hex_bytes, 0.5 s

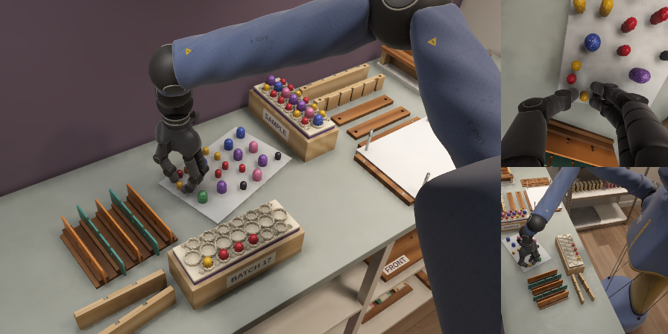R -133 832 815, 0 100 0, 87 0 -49, 18, tips 0 -21 176, 15 19 178, -15 20 178. Camera 866, 3 69 72, 100 -4 0

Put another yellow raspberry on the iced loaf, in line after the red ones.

8007FF800800800800F5380083E8008007B18028007BF801
